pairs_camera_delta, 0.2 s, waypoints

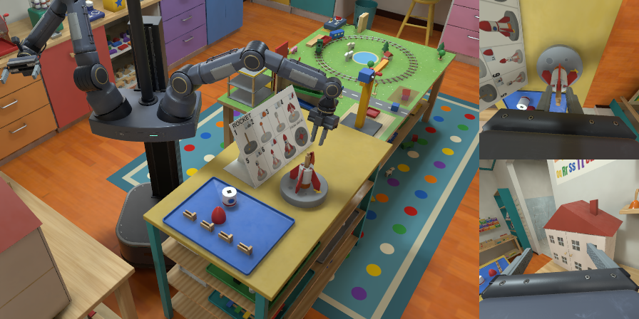R -863 -319 1746, 13 70 -70, -99 15 -3, 110. L 307 -75 1772, -18 87 47, 78 41 -47, 27. Base. Camera 1328, 0 -76 -65

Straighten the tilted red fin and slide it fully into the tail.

R: position x=+0 y=+0 z=+0 | L: position x=+0 y=+12 z=+13 rotation rx=-0.5 ry=-1.9 rz=-1.5 | base forward=+0 left=+0 turn_left=+0.0
